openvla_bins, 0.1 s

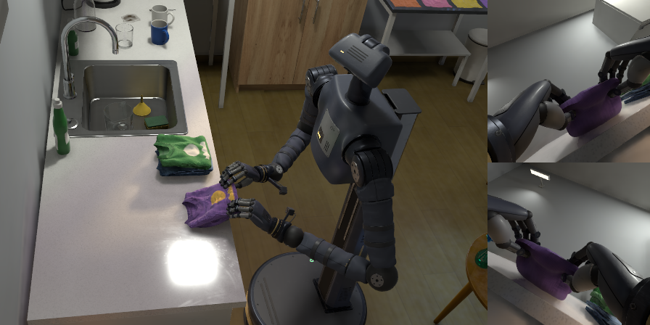R -59 83 1959, -82 52 -25, -15 -61 -77, 4, tips 16 38 123, 21 57 126, 5 56 126, -12 50 122, -28 52 109. L -39 152 1883, -95 -1 31, 19 78 60, 4, tips 16 -39 123, 20 -59 126, 4 -56 125, -12 -52 122, -28 -53 109. Base. Camera 1434, 11 -74 -66

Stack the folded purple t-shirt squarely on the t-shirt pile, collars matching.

124 120 120 128 127 129 0 128 128 128 128 128 128 128 128 128 128 128 128 128 128 128 124 120 120 128 127 129 0 128 128 128 128 128 128 128 128 128 128 128 128 128 128 128 128 128 128
